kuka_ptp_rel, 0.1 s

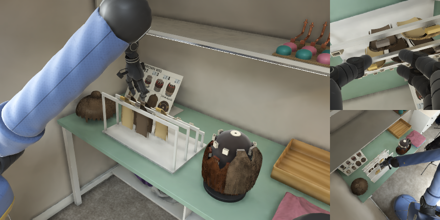R joints -2 135 5 118 -59 25 94, 628 -560 328, 26 -10 -96, 75 64 13, 44, tips 0 -34 177, 15 32 178, -15 32 178. Torso joints 509. Base. Camera -482 -799 850, 88 9 -47, 12 -99 5

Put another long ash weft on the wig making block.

PTP_REL {A1 -0.29, A2 -0.37, A3 -0.12, A4 0.40, A5 0.21, A6 -0.71, A7 0.25}
GRIP(37.7)
